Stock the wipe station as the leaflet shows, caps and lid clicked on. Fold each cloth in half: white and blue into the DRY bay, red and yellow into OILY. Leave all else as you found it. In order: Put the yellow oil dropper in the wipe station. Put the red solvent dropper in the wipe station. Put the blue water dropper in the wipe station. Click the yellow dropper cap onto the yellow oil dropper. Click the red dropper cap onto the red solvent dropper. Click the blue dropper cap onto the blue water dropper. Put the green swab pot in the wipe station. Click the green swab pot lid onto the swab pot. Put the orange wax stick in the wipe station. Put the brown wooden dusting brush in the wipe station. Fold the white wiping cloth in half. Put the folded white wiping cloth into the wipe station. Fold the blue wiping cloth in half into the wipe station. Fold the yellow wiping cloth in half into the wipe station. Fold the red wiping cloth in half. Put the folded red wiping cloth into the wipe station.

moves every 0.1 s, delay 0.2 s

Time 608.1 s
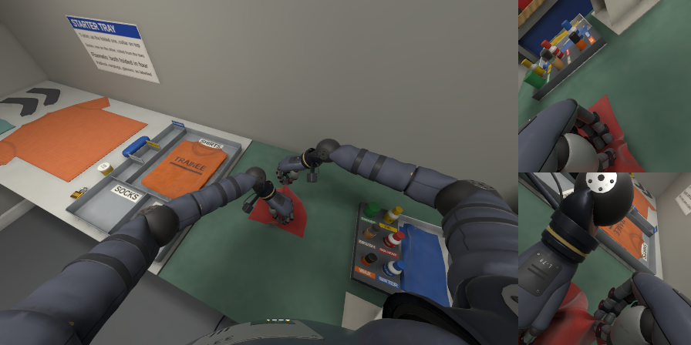C550 R532644363499600501409499540000t515539623i521554625m504555625r487549622l473551609e613582302 L526667334502600499408502540006t516462623i521441625m504440624r487444622l472442610e447600297 E492550

L497505500t501493498i500505499m500502500r500501500
Lt501489496i500507498m500504499l501501500
Li500507498r500502500
Ll500501500
L496504500
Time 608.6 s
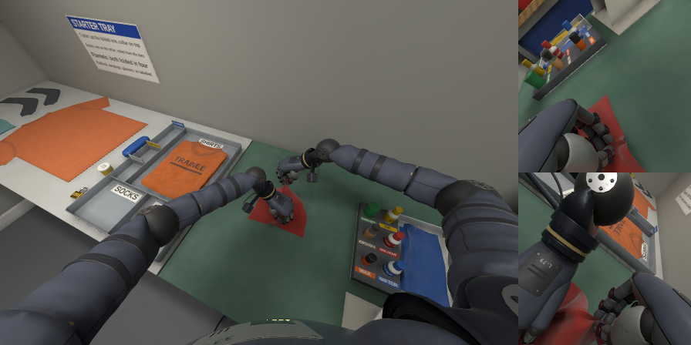C550 R532644363499600501409499540000t515539623i521554625m504555625r487549622l473551609e613582302 L526667334502600499408502540000t516456621i521442625m504443624r487446622l473443610e447600297 E492550

Li499507498l500501500
Lm500502499
hold
Lt500495499i500507498
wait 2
Lt500494498i500508498r500501500l500501500
L497505500m500503500
L499501500500500500500m500503499
